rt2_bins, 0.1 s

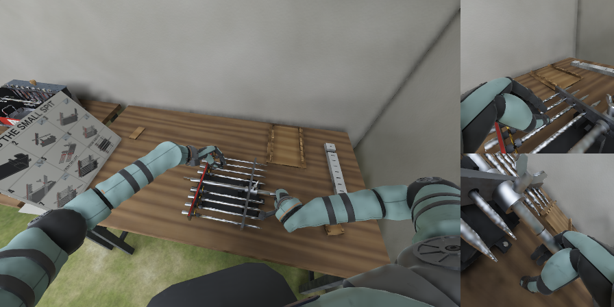R 348 -277 31, 8 -4 -100, 90 -43 8, 30, tips 13 18 104, 18 60 105, 3 61 105. L 497 -102 144, -32 -54 -78, -78 62 -11, 3, tips 13 -31 105, 18 -47 105, 3 -47 105. Base. Camera 90 -23 680, 63 -17 -75, -25 -97 1

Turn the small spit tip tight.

0 133 126 128 128 128 128 168 128 128 128 128 128 128 128 128 128 128 128 128 128 128 128 245 128 128 128 128 128 128 128 128 128 128 128 128
